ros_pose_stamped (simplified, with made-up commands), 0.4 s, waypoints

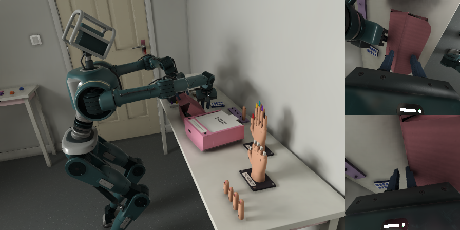R 617 3 59, 2 34 -94, -100 4 -1, 18. L 491 4 152, 37 0 -93, -93 1 -37, 44. Base. Camera 203 -1317 662, 15 90 -42, 98 -20 -9
right_pose: {position: {x: 0.6166, y: 0.0029, z: 0.0587}, orientation: {x: -0.683, y: 0.710, z: 0.117, w: 0.128}}
right_gripper: {position: 0.0178}
left_pose: {position: {x: 0.4908, y: 0.0041, z: 0.1525}, orientation: {x: -0.692, y: 0.697, z: -0.134, w: 0.133}}
left_gripper: {position: 0.0441}
base: {forward: 0.0000, left: 0.0000, turn_left: 0.000}

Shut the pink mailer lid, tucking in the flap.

right_pose: {position: {x: 0.6162, y: 0.0031, z: 0.0582}, orientation: {x: -0.683, y: 0.710, z: 0.118, w: 0.127}}
right_gripper: {position: 0.0181}
left_pose: {position: {x: 0.5132, y: 0.0047, z: 0.1300}, orientation: {x: -0.680, y: 0.707, z: -0.137, w: 0.135}}
left_gripper: {position: 0.0439}
base: {forward: 0.0001, left: -0.0001, turn_left: 0.000}
